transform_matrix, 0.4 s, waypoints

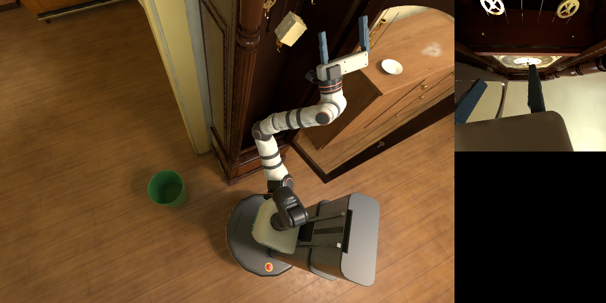R 149 -448 1246, 53 -44 73, 81 53 -27, 96. Camera 222 130 1630, 13 -38 -92, -94 -35 1
matrix: 0.265 0.806 0.529 0.149 -0.730 0.526 -0.437 -0.448 -0.630 -0.270 0.728 1.246; gripper: 0.096

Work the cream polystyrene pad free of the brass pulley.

matrix: 0.317 0.726 0.611 0.173 -0.360 0.688 -0.630 -0.445 -0.878 -0.021 0.479 1.214
